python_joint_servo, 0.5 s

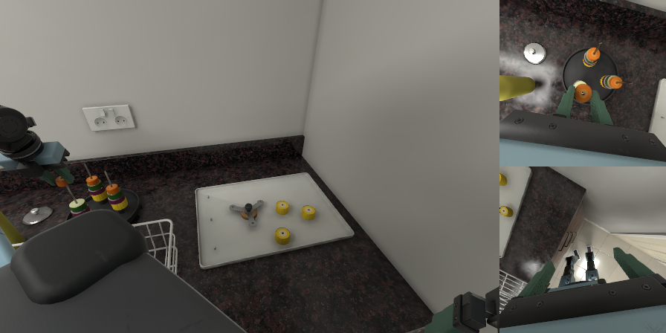R joints 170 21 -130 137 133 -50 78, 259 -111 286, 19 0 -98, 0 -100 0, 110. L joints 87 123 -81 102 86 -72 -152, 178 737 191, 24 26 -93, 73 -68 0, 29. Torso joints 521. Base. Head 35 34. Camera 78 51 554, 68 47 -56, 57 -82 0
right.servo_j([2.961, 0.371, -2.269, 2.383, 2.323, -0.881, 1.357])
right.gripper.move(0.110)
left.servo_j([1.515, 2.140, -1.409, 1.778, 1.495, -1.249, -2.652])
left.gripper.move(0.029)
torso.move(0.521)
base.move(0.000, 0.000, 0.000)
head.move(0.609, 0.595)

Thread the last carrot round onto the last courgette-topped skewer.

right.servo_j([2.968, 0.375, -2.267, 2.386, 2.324, -0.883, 1.358])
left.servo_j([1.533, 2.125, -1.618, 1.781, 1.427, -1.059, -2.609])
left.gripper.move(0.000)
head.move(0.608, 0.595)
